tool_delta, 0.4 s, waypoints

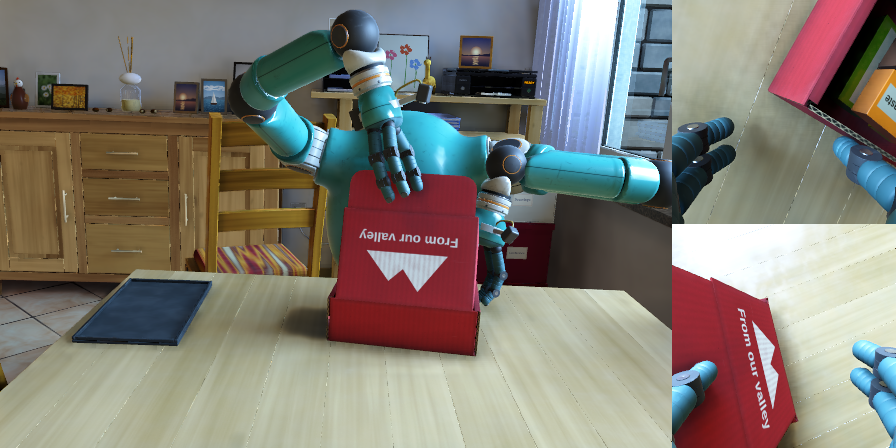R 110 164 927, 36 91 -21, -37 -7 -93, 102, tips 0 -60 145, 12 59 147, -12 59 147. L 242 377 1080, -29 93 -20, -89 -34 -30, 74, tips 0 46 145, 12 -45 146, -12 -45 146. Base. Camera 422, 1 24 97, 100 -3 0

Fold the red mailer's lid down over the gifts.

R486455517495488491501t500499501i500500500m500500500 L500500500500500500501t500501500i500500500m500500500 B500500500
